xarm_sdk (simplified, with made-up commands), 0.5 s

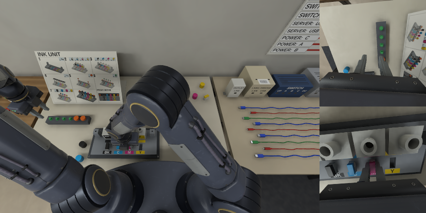R 266 148 837, 0 0 -100, 0 -100 0, 13. L 377 527 973, 0 0 -100, 99 -17 0, 32. Base. Head 0 57. Camera 40 1 1545, 54 0 -84, 0 -100 0
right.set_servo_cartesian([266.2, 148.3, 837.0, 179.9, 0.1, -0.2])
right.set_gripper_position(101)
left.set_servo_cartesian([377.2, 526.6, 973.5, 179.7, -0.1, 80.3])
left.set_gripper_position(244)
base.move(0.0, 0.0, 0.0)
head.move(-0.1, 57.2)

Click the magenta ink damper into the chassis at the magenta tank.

right.set_servo_cartesian([266.4, 148.4, 837.5, 179.9, 0.1, -0.2])
right.set_gripper_position(201)
left.set_servo_cartesian([377.8, 527.3, 973.3, 179.8, -0.1, 80.3])
base.move(0.0, 0.1, 0.0)
